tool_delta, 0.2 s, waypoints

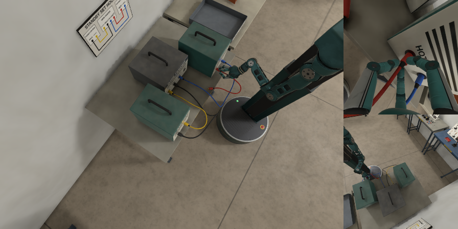R 369 1242 733, -67 61 42, 21 -39 90, 17, tips 0 -13 152, 20 12 152, -12 7 152. Base. Camera 2102, -3 96 29, 100 3 0

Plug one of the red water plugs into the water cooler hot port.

R498499495500499500518t500487501i500501500m490506500 B500500500
